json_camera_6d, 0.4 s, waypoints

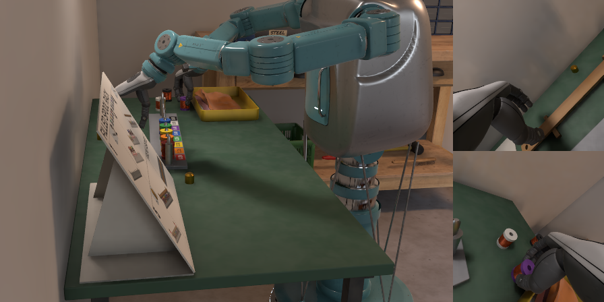R -144 -174 1944, -7 92 39, -59 -35 73, 27, tips 15 25 124, 21 66 125, 4 69 125. L -245 -71 1445, -6 94 33, 99 3 10, 48, tips 15 -16 125, 22 -78 125, 4 -78 126. Base. Camera 535, 3 -94 -34
{"right": {"position": [-0.144, -0.174, 1.944], "rotation": [-0.805, 0.181, -0.565, -0.590, -0.354, 0.726], "gripper": 0.027, "thumb": [0.015, 0.025, 0.124], "index": [0.021, 0.066, 0.125], "middle": [0.004, 0.069, 0.125]}, "left": {"position": [-0.245, -0.071, 1.445], "rotation": [-0.085, -0.338, 0.937, 0.995, 0.027, 0.100], "gripper": 0.048, "thumb": [0.015, -0.016, 0.125], "index": [0.022, -0.078, 0.125], "middle": [0.004, -0.078, 0.126]}, "base": [0.000, 0.000, 0.000]}

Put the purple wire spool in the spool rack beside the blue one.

{"right": {"position": [-0.143, -0.204, 1.931], "rotation": [-0.805, 0.181, -0.565, -0.589, -0.354, 0.726], "gripper": 0.012, "thumb": [0.015, 0.033, 0.122], "index": [0.021, 0.062, 0.124], "middle": [0.004, 0.067, 0.124]}, "left": {"position": [-0.245, -0.071, 1.445], "rotation": [-0.086, -0.338, 0.937, 0.995, 0.027, 0.100], "gripper": 0.048, "thumb": [0.015, -0.016, 0.125], "index": [0.022, -0.078, 0.125], "middle": [0.004, -0.078, 0.126]}, "base": [0.000, 0.000, 0.000]}
